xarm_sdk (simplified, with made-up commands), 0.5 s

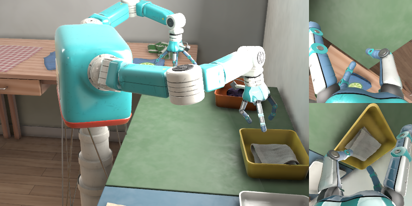R 494 -446 964, 22 -9 -97, 90 -36 24, 51, tips 0 -32 123, 96 0 109, 0 32 123, -92 0 112. L 438 242 924, 1 0 -100, -43 -90 0, 37, tips 0 25 123, 96 0 109, 0 -25 123, -96 0 108. Base. Camera -156 -1454 1545, 25 87 -42, 96 -28 0
right.set_servo_cartesian([493.8, -445.5, 964.5, 166.2, 0.1, 68.4])
right.set_gripper_position(343)
right.move_thumb(0.0, -32.2, 123.0)
right.move_index(96.2, 0.0, 108.6)
right.move_middle(0.0, 32.1, 122.8)
right.move_ring(-92.1, 0.0, 112.1)
left.set_servo_cartesian([437.9, 242.2, 924.1, -180.0, -0.5, -25.5])
left.set_gripper_position(250)
left.move_thumb(0.0, 25.3, 123.3)
left.move_index(95.9, 0.0, 108.5)
left.move_middle(0.0, -25.2, 122.8)
left.move_ring(-96.3, 0.0, 108.4)
base.move(0.0, 0.0, 0.0)

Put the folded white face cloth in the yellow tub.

finish()
